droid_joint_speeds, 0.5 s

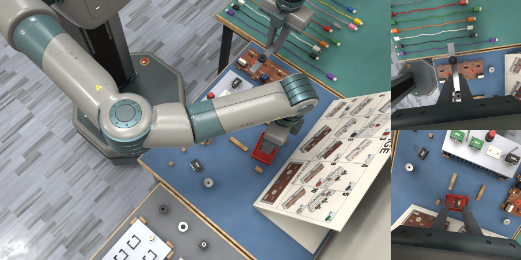R joints 90 11 -91 69 90 -89 45, 710 -19 63, 1 0 -100, -22 98 0, 39. L joints 88 43 -79 114 92 -99 -19, 548 208 119, 0 0 -100, 100 1 0, 18. Torso joints 617. Base. Camera 767 -409 920, -25 31 -92, 76 65 0

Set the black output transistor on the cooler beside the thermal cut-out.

[0.12, 0.42, 0.00, 0.62, 0.11, -0.04, 0.64, 0.69, 0.01, 0.00, 0.00, 0.00, 0.01, -0.01, 0.00, 0.88, -0.004, 0.000, 0.000, 0.000]
